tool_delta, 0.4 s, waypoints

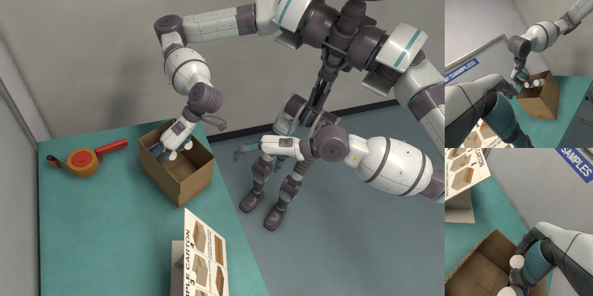R -78 927 671, -16 98 14, -72 -1 -70, 32, tips 21 31 153, 30 85 155, 6 83 154. L 209 838 595, -30 95 4, 94 31 -13, 119, tips 22 14 152, 30 -128 154, 5 -130 154. Base. Camera 1137, 9 79 61, 99 -11 0

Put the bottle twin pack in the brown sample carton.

R529485609493504487485t501510498i500492498m500498499 L500501500500500500500t500500500i500498499m500501500 B500500500
